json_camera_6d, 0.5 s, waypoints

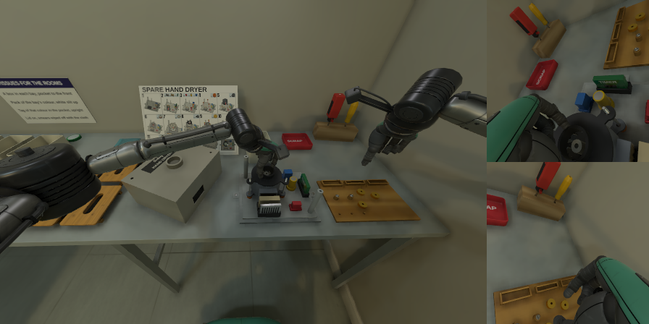R 344 -13 449, -1 75 66, 68 -48 55, 15, tips 15 26 124, 15 67 126, 6 44 74, -10 40 66, -21 39 60. L 77 26 532, 0 75 66, -70 47 -54, 28, tips 16 -17 124, 16 -74 125, 7 -45 63, -10 -43 56, -22 -42 51. Base. Camera 480, 0 -75 -66
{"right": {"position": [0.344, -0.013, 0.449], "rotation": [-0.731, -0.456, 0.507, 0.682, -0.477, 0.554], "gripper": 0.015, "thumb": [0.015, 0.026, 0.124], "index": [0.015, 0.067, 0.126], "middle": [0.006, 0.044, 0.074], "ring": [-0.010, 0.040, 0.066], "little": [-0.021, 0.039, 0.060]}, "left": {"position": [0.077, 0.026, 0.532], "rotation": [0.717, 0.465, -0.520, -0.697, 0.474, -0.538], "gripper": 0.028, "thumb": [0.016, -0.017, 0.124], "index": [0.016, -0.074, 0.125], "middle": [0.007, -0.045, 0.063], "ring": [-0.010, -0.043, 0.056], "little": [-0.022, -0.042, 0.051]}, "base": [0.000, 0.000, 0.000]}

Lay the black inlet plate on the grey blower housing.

{"right": {"position": [0.344, -0.013, 0.449], "rotation": [-0.731, -0.456, 0.507, 0.682, -0.478, 0.554], "gripper": 0.015, "thumb": [0.015, 0.026, 0.124], "index": [0.015, 0.067, 0.126], "middle": [0.006, 0.044, 0.073], "ring": [-0.010, 0.040, 0.066], "little": [-0.021, 0.039, 0.060]}, "left": {"position": [0.076, 0.028, 0.534], "rotation": [0.727, 0.433, -0.532, -0.686, 0.488, -0.540], "gripper": 0.013, "thumb": [0.017, -0.045, 0.117], "index": [0.018, -0.046, 0.117], "middle": [0.007, -0.045, 0.063], "ring": [-0.010, -0.043, 0.056], "little": [-0.022, -0.042, 0.051]}, "base": [0.000, 0.000, 0.000]}
